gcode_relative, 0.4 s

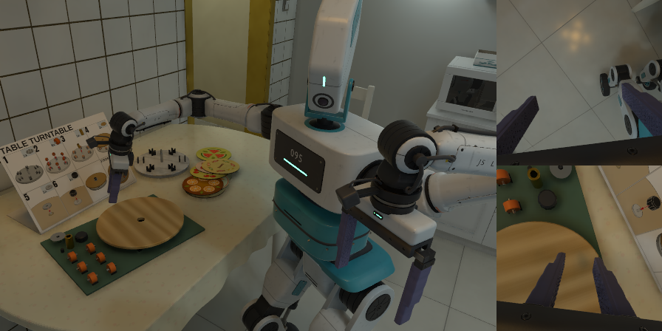R 525 -456 117, 21 -13 -97, -15 -98 10, 43. L 270 385 342, 0 0 -100, 0 -100 0, 128. Base. Camera 711 696 820, -46 -76 -47, -87 50 5

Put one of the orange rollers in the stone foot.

T1 G91 G1 X70.8 Y85.7 Z-0.6 A-0.4 B8.8 C15.8 S42.8
